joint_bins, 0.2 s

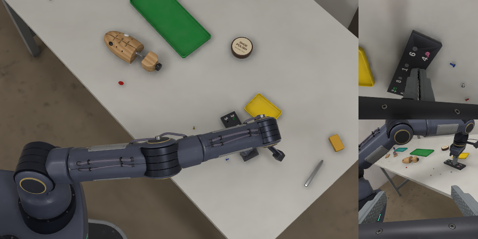R joints 5 34 -1 91 51 82 71, 465 -65 279, -18 94 -28, 96 10 -25, 110. L joints 0 74 -53 39 16 80 120, 599 410 38, -25 20 -95, -62 -79 0, 2. Torso joints 512. Camera 511 -207 1767, -6 36 -93, 99 11 -2

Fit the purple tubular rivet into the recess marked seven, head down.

128 128 128 128 128 128 128 255 129 130 128 126 128 128 129 8 128
